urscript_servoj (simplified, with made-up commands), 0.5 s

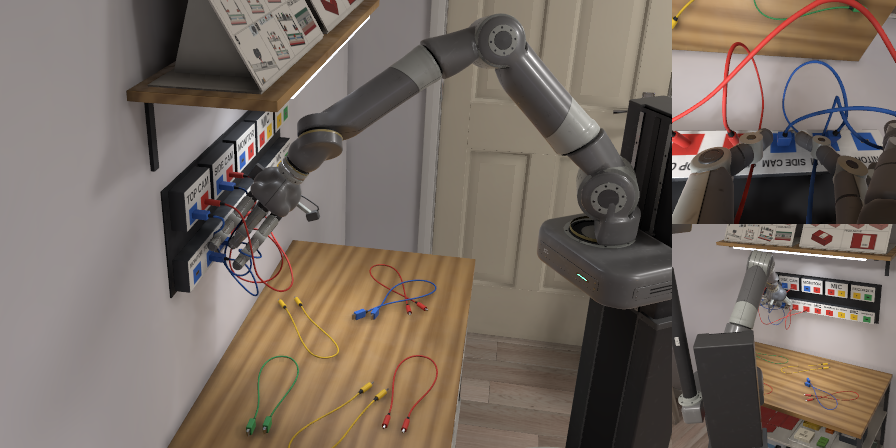R joints 36 36 27 89 -55 31 -47, 786 -243 1114, 55 -25 -80, 51 85 8, 29, tips 0 -27 176, 30 125 157, 0 25 178, -30 124 158. Torso joints 826. Base. Camera 1164 1232 1852, -34 -84 -42, -93 37 1
servoj([0.6253, 0.6315, 0.4716, 1.5515, -0.9519, 0.5446, -0.8284])
rq_move(207)
set_thumb([0.000, -0.027, 0.176])
set_index([0.030, 0.125, 0.157])
set_middle([0.000, 0.025, 0.178])
set_ring([-0.030, 0.124, 0.158])
set_torso([0.826])
set_base([0.000, 0.000, 0.0000])

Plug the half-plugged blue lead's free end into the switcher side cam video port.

servoj([0.6849, 0.5422, 0.5131, 1.6293, -0.9038, 0.5514, -0.8705])
rq_move(206)
set_index([0.030, 0.124, 0.157])
set_middle([0.000, 0.026, 0.178])
set_ring([-0.030, 0.125, 0.157])
